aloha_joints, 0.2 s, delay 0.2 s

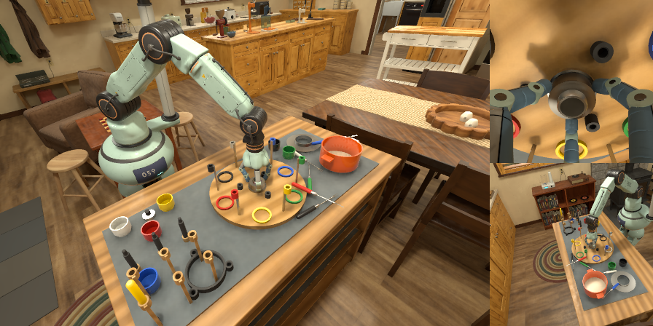R joints -26 42 88 -5 43 7, 493 253 56, 1 0 -100, 92 39 1, 58, tips 0 -36 147, 32 19 147, -32 19 147. Torso joints 284. Base. Camera 973 -177 639, -62 49 -61, 65 75 -6
[-0.462, 0.730, 1.535, -0.093, 0.754, 0.127, 0.41, 0.000, -0.036, 0.147, 0.032, 0.019, 0.147, -0.032, 0.019, 0.147, 0.284, 0.000, 0.000, 0.000]

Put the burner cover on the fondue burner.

[-0.465, 0.677, 1.529, -0.089, 0.812, 0.124, 0.49, 0.000, -0.043, 0.147, 0.037, 0.022, 0.147, -0.037, 0.022, 0.147, 0.284, 0.000, 0.000, 0.000]
